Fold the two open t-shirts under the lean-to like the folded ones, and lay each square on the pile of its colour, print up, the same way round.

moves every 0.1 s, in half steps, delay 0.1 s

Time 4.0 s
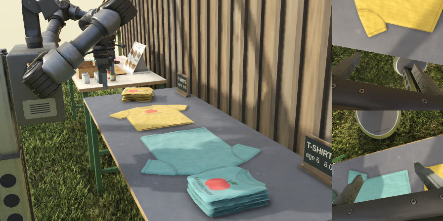C517 R426587642500600500470500595110e456503590 L417593753500600500530500405110e358504752

hold
B501500497
B502500488
B504500476
L504500498 B506500463
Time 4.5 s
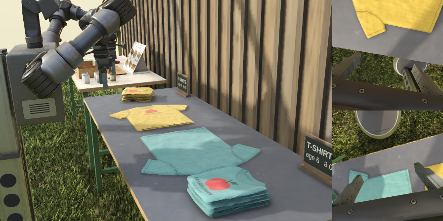C517 R427587640500600500473500596110e457503587 L422593751500600500527500404110e363504752

R505500496 B508500452
L505500496 B509499442
L505500496 B510499434
B512499428
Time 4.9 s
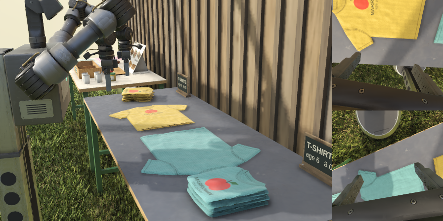C517 R435587629500600500489500599110e455503571 L449593739500600500511500401110e390504749

L501498497 B513499424
B513499421
B513499418
B513499420
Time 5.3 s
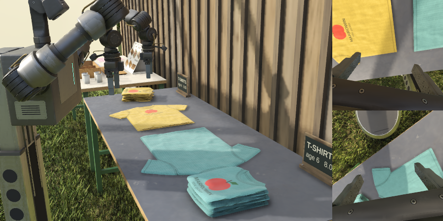C517 R443587611500600500512500599110e450503550 L482593715500600500488500401110e427504738

R498500496 B513499424
B512499428
B511499435
B509499445
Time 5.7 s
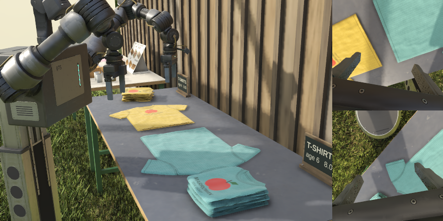C517 R447587594500600500530500595110e443503536 L504593689500600500470500405110e451504725

B507499454
L497500503 B505499465
R497498503 B504500476
L497498503 B502500489
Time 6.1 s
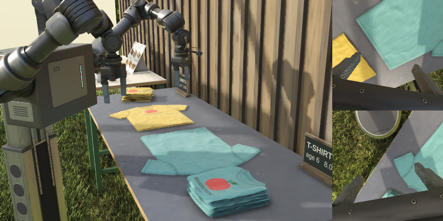C517 R447587583500600500542500591110e435503525 L516593671500600501458500409110e470504711

R500500504 L498500505 B507500498
B518500501
B534500501
B547500502
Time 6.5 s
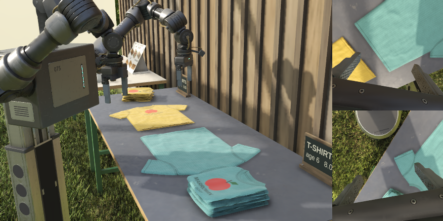C517 R452586581501600499543500590110e440503521 L521592668501600500457500410110e478504707

B557500502
B560500502
B561500502
L494496502 B556500502
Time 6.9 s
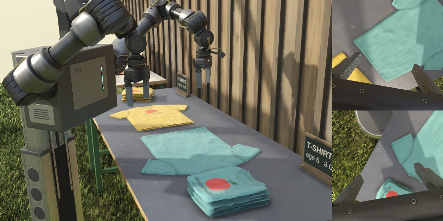C517 R476587570500600500543500590110e462503510 L545593656500600500457500410110e500504697

B546500501
B534500500
B520500500
B506500502
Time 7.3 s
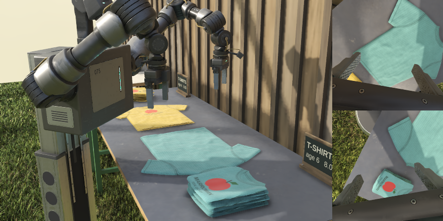C517 R491587563500600500543500590110e477503504 L559593650499600501458500409110e514504690

B500500508
B501500517
B503500527
L506504499 B505500538
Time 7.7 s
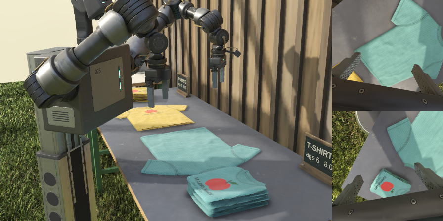C517 R489586566501600500540500592110e479503505 L555592655500600500461500408110e511504692

R507502501 B506500547
L499500503 B507500555
L493498505 B507500563
B508500569
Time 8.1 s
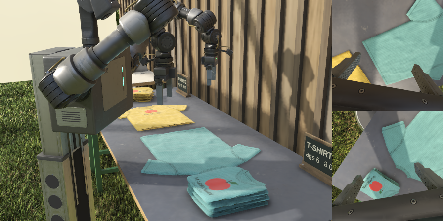C517 R496587578500600500524500597110e495503517 L546593677500600500476500403110e494504707

B509501574
B510501578
L502500499 B510501583
B510501584
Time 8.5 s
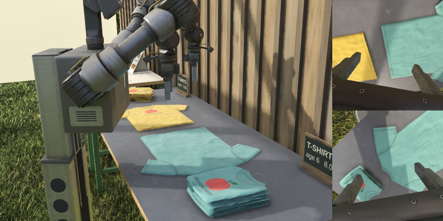C517 R499587595500600500502500600110e512503536 L526593703500600500499500400110e468504721

B510501585
B510501584
B510501583
B509501579
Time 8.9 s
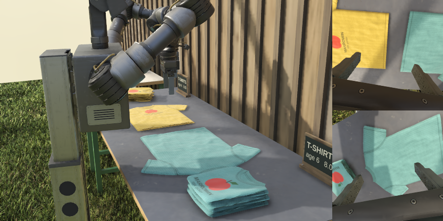C517 R498587613500600500480500598110e522503554 L501593723500600500520500402110e445504728

B509501576
B509501571
B508501563
B507500557
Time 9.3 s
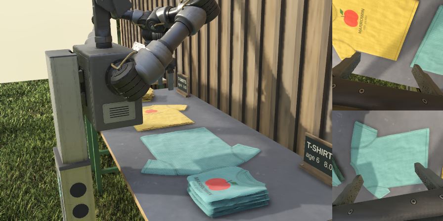C517 R494587629500600500460500592110e531503577 L474593738500600500540500409110e417504730

B505500548
L503498497 B505500540
B504500530
R501500497 B503500521
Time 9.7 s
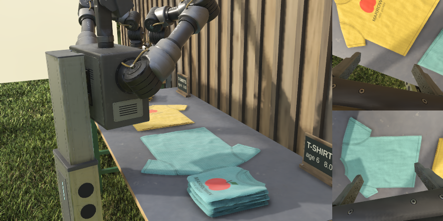C517 R490587639500600500447500585110e533503596 L454593744500600500553500415110e396504728

B501500511
L504500498
hold
hold
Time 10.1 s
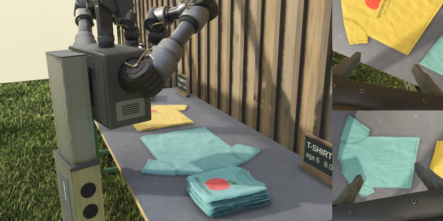C517 R489587640500600500445500584110e533503598 L451593745500600500555500416110e394504727

R502500499
hold
hold
hold
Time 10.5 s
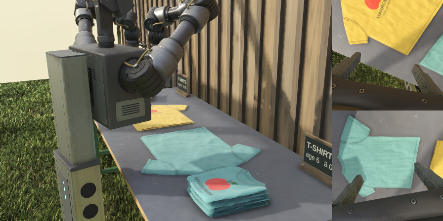C517 R490587640500600500445500584110e534503598 L452593745500600500555500416110e394504727

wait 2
R500502500e502498504 Le502496504
Re503494507 L500502500e503492507
Re505492511 Le502488510
Re505490513 Le503488512
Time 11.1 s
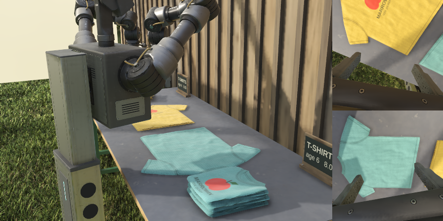C517 R490587640500600500445500584110e534503599 L452593745500600500555500416110e395503728

Re506488515 Le503484512
Re506488515 Le505482513
Re507488517 Le506482515
Re505486517 Le506480515
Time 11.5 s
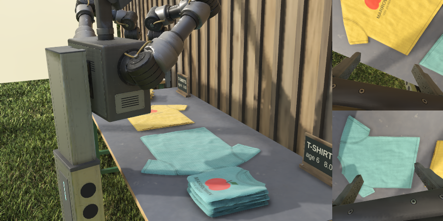C517 R490587640500600500445500584110e535500602 L452593745500600500555500416110e395500730

Re505486517 Le508478514
Re505488517 Le508480514
Re505488517 Le508480514
Re504486516 Le508480514
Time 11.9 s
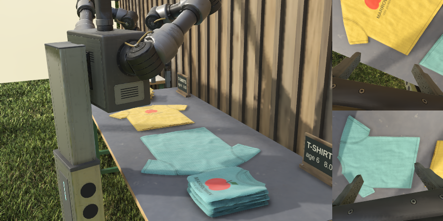C517 R490587641500600500445500584110e536497606 L452593745500600500555500416110e398495734

Re504486516 Le510480513
R499500498e503488516 Le510480513
Re503488516 L500498500e510480513
Re503490512 Le508482509
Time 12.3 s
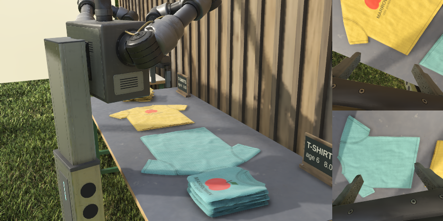C517 R490587640500600500445500584110e537495609 L452593745500600500555500416110e399491736

R500498500e502492510 Le508486508
Re501494506
hold
Re501498502 Le501496502
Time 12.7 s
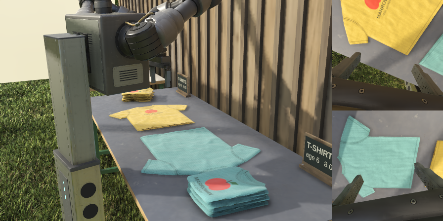C517 R490587640500600500445500584110e537493611 L452593745500600500555500416110e401488738

hold
hold
hold
hold
